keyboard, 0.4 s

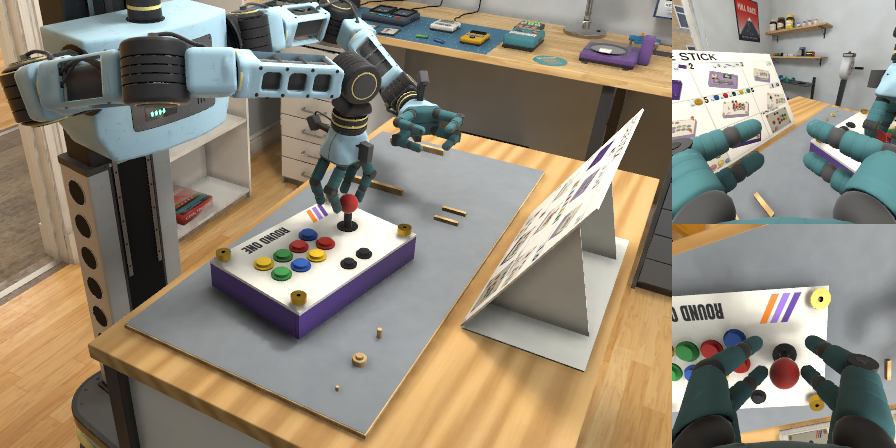R 26 561 1024, -6 100 6, 69 0 72, 43, tips 18 -30 131, 19 30 131, -19 27 130, -19 -26 130. L 202 501 1135, 21 7 -97, -98 0 -21, 39, tips 18 28 112, 19 -28 112, -19 -27 112, -19 27 112. Base. Camera 679, 2 52 86, 100 -3 0

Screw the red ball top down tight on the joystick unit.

R> a4 s7 q29 ring 0 -2 0 L> x1
